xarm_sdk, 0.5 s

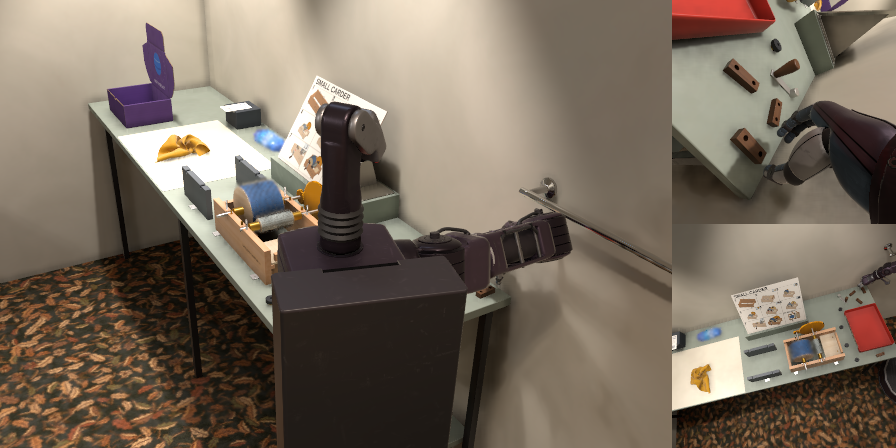R 538 -511 49, 12 -30 -95, 93 37 0, 39, tips 13 14 105, 20 65 106, 5 65 106, -9 33 55, -18 32 50. Base. Camera -803 200 963, 86 -20 -47, -22 -98 1
arm.set_servo_cartesian([538.3, -510.5, 49.2, -179.9, 18.9, 111.8])
arm.set_gripper_position(408)
arm.move_thumb(12.6, 13.6, 104.7)
arm.move_index(19.6, 65.2, 105.8)
arm.move_middle(5.4, 64.7, 105.5)
arm.move_ring(-8.6, 33.4, 55.2)
arm.move_little(-18.4, 32.5, 50.2)
base.move(0.0, 0.0, 0.0)

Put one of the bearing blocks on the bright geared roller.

arm.set_servo_cartesian([537.5, -510.8, 45.2, -179.9, 18.9, 111.8])
arm.set_gripper_position(330)
arm.move_thumb(12.6, 18.6, 104.7)
arm.move_index(19.5, 59.2, 105.8)
arm.move_middle(5.4, 59.7, 105.5)
arm.move_ring(-8.6, 33.5, 55.1)
arm.move_little(-18.1, 32.4, 50.2)
base.move(-0.2, -0.3, 0.0)
